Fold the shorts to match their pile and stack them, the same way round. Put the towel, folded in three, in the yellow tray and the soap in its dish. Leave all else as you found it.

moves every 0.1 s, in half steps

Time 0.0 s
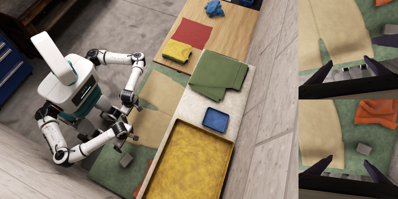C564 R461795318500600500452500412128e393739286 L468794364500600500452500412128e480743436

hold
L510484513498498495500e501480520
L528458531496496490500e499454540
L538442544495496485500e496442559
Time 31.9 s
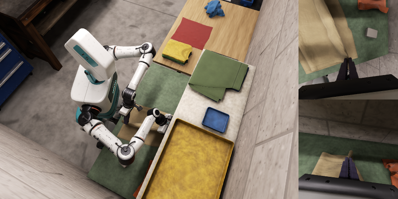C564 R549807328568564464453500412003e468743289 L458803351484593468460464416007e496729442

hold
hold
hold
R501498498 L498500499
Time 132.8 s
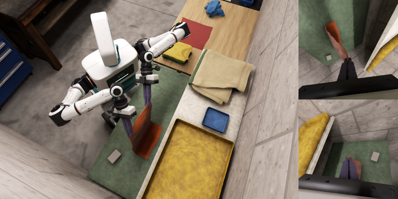C564 R473745313521574436419550531003e391712330 L495744357502562422578450462003e547708463

R484518508 L484518508
R481522510 L481522510
R481520510501502498500 L481522510
R481520510 L481522510
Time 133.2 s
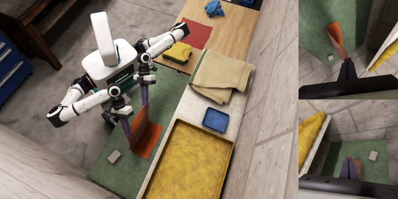C564 R469749315521574436420550532003e388714329 L491749360502562422578450462003e546708462

R481522510 L483522510
R491522505 L491522505
R500522500 L500522500
R505522498 L503522497
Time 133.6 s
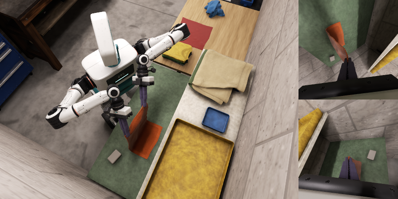C564 R468754316521574436420550532003e386716328 L489754360502562422578450462003e546708461

R505522498500500500500 L505522498
R510522496 L510522496
R516522492500500500500 L518522492e511512505
R520520489 L521522491499500502500e510514506
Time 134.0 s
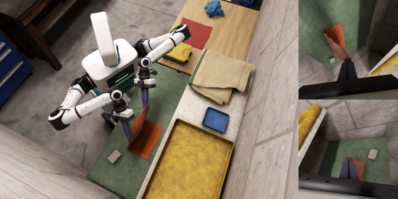C564 R470759315520574436419550532003e388717327 L492759359502562422578450462003e548710460

R521520491500500500500 L519520490
R521520491 L519520490
R519522490500500500500 L521520491500500500500
R519520490502500501500 L521520491502500501500
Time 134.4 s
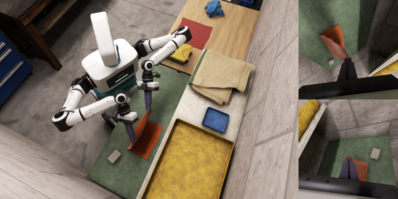C564 R475764313520575436419549533003e392719326 L496764357501563422578451462003e550714461

R521520491 L519520490
R519520490499500502500 L519522490
R519520490 L519520490499500502500
R519520490 L519520490
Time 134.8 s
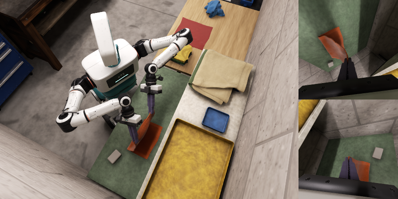C564 R479768311518575436418548533003e396721326 L501768355500563422579452462003e552718461

R519522490 L519520490
R519522490502498501500 L519522490
R521520491e517504500 L521520491500500500500
R519520490e521504502 L521520491502500501500
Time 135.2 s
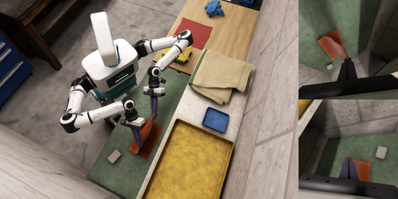C564 R483773309518576437418547532003e400722325 L505773353500563423579453461003e554722461

R519520490500500500500e519506501 L519520490
R519520490 L519520490499500502500
R519520490500500500500 L519520490499500502500
R521520491 L519520490e504508502
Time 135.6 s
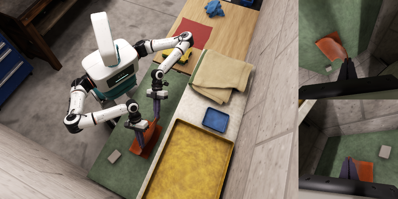C564 R488778306518576437417546533003e404724325 L509777351499563423580454461003e556726462

R519522490502500501500 L519522490502500501500
R519520490 L518520492
R519520490 L520520493
R519520490499500502500 L521520491
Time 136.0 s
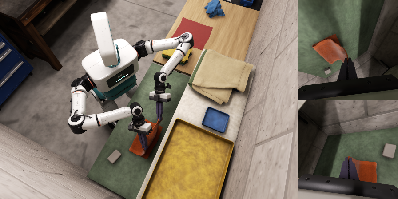C564 R492782304517577438417545533003e408726325 L514782349498564423580455461003e557728462

R519522490 L519522490499500502500
R521522491 L519522490
R518518492500500500500 L519518490502500501500
R510510496 L511510494
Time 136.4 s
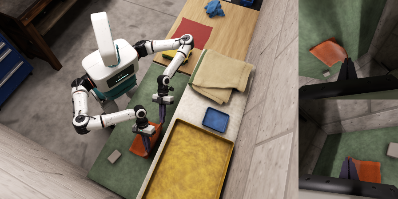C564 R496786302516577438417544533003e412729326 L518786347498565424581456460003e558731462

L503504499500500500500
hold
hold
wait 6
R498510499502500501500 L498508499
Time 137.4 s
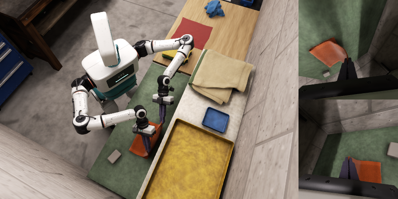C564 R496787302516577438417544533003e413729326 L518787347498564424581456460003e558731462

R496518500 L496516500
R495522502 L495520502
R494520504 L495520502
R490520504 L489520506
